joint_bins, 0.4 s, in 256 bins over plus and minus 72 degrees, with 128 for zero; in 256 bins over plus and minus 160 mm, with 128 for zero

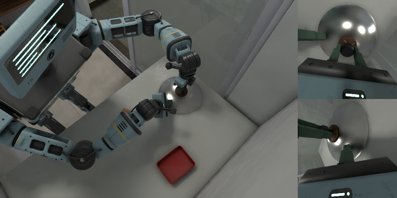R joints 98 -10 -68 68 -118 55 42, 549 254 37, 20 71 -67, 50 -66 -56, 0. L joints 118 51 -78 87 -93 99 -153, 572 339 70, -1 0 -100, 15 99 0, 39. Torso joints 318. Base. Camera 706 -201 976, -24 40 -89, 87 50 -1

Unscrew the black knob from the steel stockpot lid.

128 128 128 128 128 128 128 0 126 128 131 128 126 129 207 65 128 128 128 128
